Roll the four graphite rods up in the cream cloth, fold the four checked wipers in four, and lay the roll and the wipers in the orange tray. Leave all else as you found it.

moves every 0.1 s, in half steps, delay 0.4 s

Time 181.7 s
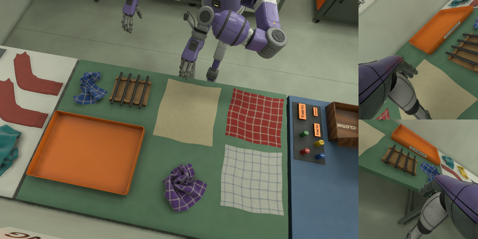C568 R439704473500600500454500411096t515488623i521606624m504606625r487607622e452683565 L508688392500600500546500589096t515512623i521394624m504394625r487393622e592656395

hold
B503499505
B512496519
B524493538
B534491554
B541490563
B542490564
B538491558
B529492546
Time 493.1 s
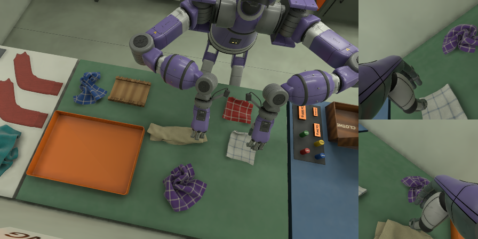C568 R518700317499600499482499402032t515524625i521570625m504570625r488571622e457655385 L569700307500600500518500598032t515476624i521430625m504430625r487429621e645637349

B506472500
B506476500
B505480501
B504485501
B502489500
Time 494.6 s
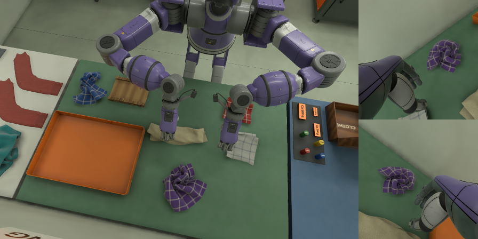C568 R491699315499600499482499402032t515524625i521570625m504570625r488571622e431655382 L543700306500600500518500598032t515476624i521430625m504430625r487429621e619637347

hold
hold
hold
hold
hold
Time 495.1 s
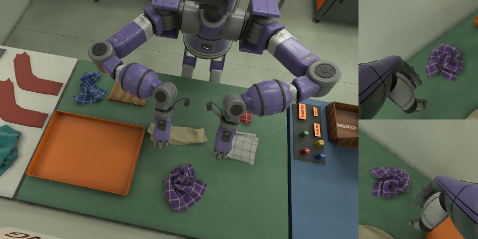C568 R485700309500600499482499402032t515524625i521570625m504570625r488571622e427655377 L537700299500600500518500598032t515476624i521430625m504430625r487429621e615637341

hold
R498502499500498500500t500503500i500499500r500498500 L495506482t501499500r500503500
R496506495t500507499i500496500m500498500 L488512458500502500500t501494500i500502500m500501500
R495510494501496498500t500502500i500499500m500499500 L481518436500504500500t500498500m500502500r500502500
R496512492501494498500t500505499i500497499m500498500 L479524425500504500500t500498500i500501500m500501500
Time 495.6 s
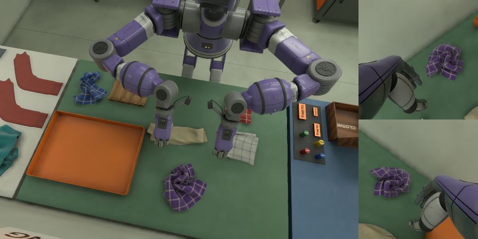C568 R486700309500600499482499402032t515524625i521570625m504570625r488571622e427655377 L537700300500600500518500598032t515476624i521430625m504430625r487429621e615637341

R496512492500492500500t500498500i499500500 L478530424500504500500t500495499i500504500m500503500e453514480
R497512490500490500500 L478534426500504500500t500501500i500501500m500501500
R498512489500490500500i500501500 L480534435497504500500
R499514487500492500500 L480536445
R502514487500492500500 L482538449497502500500
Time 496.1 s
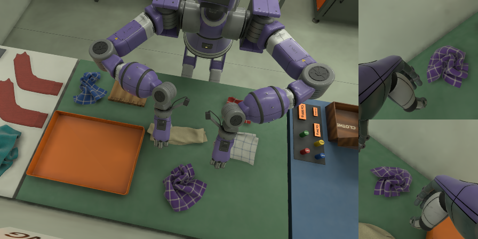C568 R485702308500600500486500401024t515529624i521567625m504568625r488569622e427656378 L533705284500600501521499598026t515472624i521432625m504431625r487432621e607640337

R503514485500490500500 L483542451
R504514483500488500500 L485544455
R506514485500490500500 L486544464499502502500
R505512486500492500500 L489538473
R505508489500494500500 L491528484
